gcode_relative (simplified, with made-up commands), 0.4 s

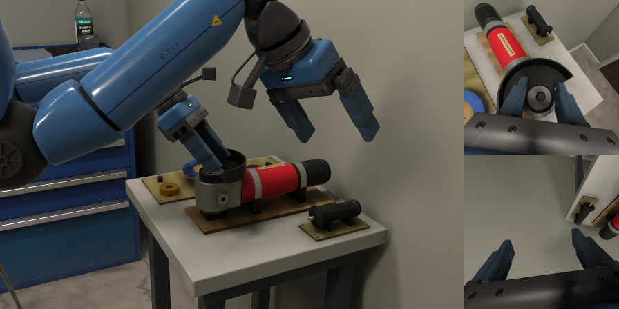R 554 -288 247, 57 -9 -82, -27 92 -28, 94. L 499 -30 117, 49 -42 -76, -65 -76 0, 45. Base. Camera 157 -781 449, 41 83 -36, 90 -44 2

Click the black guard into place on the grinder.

T2 G91 G1 X-0.3 Y0.0 Z-5.8 A0.3 B0.1 C0.0 S45.5
